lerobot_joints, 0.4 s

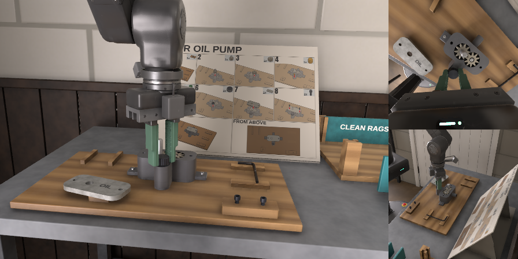R joints -10 40 96 0 44 134, 518 18 74, 0 0 -100, 84 -55 0, 24. Torso joints 471. Camera 33 -207 272, 91 31 -27, 33 -94 3
{"j1.pos": -10.4, "j2.pos": 40.2, "j3.pos": 95.9, "j4.pos": -0.1, "j5.pos": 43.9, "j6.pos": 133.7, "grip.pos": 22, "t1.pos": 471.3}

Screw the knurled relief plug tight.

{"j1.pos": -10.4, "j2.pos": 40.1, "j3.pos": 95.8, "j4.pos": 0.0, "j5.pos": 44.2, "j6.pos": 167.5, "grip.pos": 36, "t1.pos": 471.5}
